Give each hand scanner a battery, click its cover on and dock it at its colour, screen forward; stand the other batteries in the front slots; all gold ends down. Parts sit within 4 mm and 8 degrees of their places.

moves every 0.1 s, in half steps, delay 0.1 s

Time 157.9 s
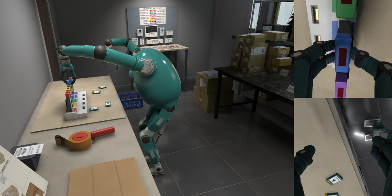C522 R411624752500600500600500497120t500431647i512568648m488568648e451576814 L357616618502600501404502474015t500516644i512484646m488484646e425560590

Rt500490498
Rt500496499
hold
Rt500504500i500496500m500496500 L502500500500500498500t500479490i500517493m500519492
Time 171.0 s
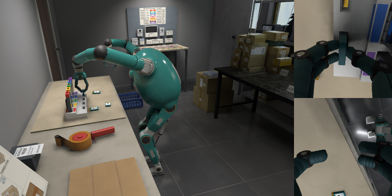C522 R409622742500600500600500500044t500468629i512530630m488530631e441581810 L373637633504600498404504473009t500512646i512487647m488487646e426560588

R471486394500440500500e388520419 L498470500t500503500i500497500m500497500
R470488384500436500500e399494409 L498454500t500504500i500496500m500496500
R471492382500434502500e413482398 L498446502t500505500i500496500m500496500
R469498382500432502500e427478397 L498444500m500498500
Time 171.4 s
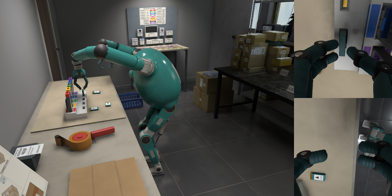C522 R402620718500600500588500547044t500468629i512530630m488530631e419582790 L373627633504600498404504474017t500517646i512483647m488483646e428557588

R469510382500432502500e435494396 L496436502m500499500
R470522388500432502500e443510393 L498438502t500503500i500498500m500497500
R471538394500432502500 L498444502t500503500i500498500
R473552398500434502500 L498460500
